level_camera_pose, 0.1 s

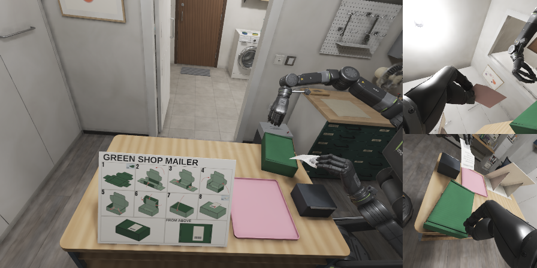R 464 558 873, 3 100 -1, -40 0 -91, 0, tips 13 41 123, 22 49 125, 4 52 125, -12 51 122, -28 53 109. L 502 493 535, -69 22 69, 9 97 -22, 0, tips 14 -44 123, 19 -53 126, 4 -55 125, -11 -45 119, -28 -51 109. Base. Camera 1564, 6 61 79, 99 -10 0
R616639468503600499460500409000t500500500i500500500m500500500r500500500l500500500 L626623384431522569509597478000t500500500i500500500m500500500r500500500l500500500 B500500500

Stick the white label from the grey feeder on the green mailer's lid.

Rt500503499i500502500m500499499 L624623388427522564510597479000t506471484i500520491m500510495r499500500
